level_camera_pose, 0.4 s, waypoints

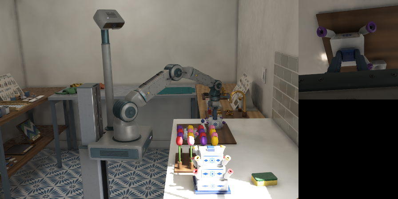R 419 616 2036, 0 100 1, -9 1 -100, 29. Base. Camera 1608, -1 23 97, 100 4 0
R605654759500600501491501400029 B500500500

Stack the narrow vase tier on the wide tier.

R605645752500600501491501400000
